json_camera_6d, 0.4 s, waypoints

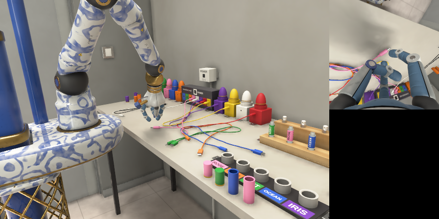R -46 44 1031, -3 82 56, -28 -55 79, 31, tips 0 29 103, 18 11 146, -18 10 147. Base. Camera 360, -7 -96 -26
{"arm": {"position": [-0.046, 0.044, 1.031], "rotation": [-0.959, 0.131, -0.251, -0.281, -0.550, 0.787], "gripper": 0.031, "thumb": [0.000, 0.029, 0.103], "index": [0.018, 0.011, 0.146], "middle": [-0.018, 0.010, 0.147]}, "base": [0.000, 0.000, 0.000]}

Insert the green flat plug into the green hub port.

{"arm": {"position": [-0.006, 0.041, 1.008], "rotation": [-0.953, -0.019, 0.302, 0.256, -0.585, 0.770], "gripper": 0.031, "thumb": [0.000, 0.029, 0.103], "index": [0.019, 0.010, 0.146], "middle": [-0.018, 0.010, 0.147]}, "base": [0.000, 0.000, 0.000]}
